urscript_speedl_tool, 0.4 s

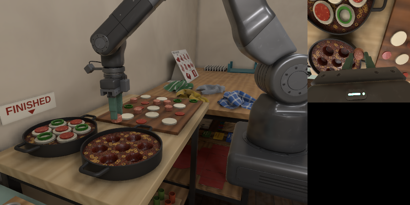R -124 229 645, 0 100 0, 22 0 98, 34. Base. Camera 320, 0 29 96, 100 1 0

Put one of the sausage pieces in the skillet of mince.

speedl(in_tool([-0.106, -0.192, 0.006, 0.00, 0.00, 0.00]), a=5)
rq_move(178)
set_base([0.000, 0.000, 0.000])
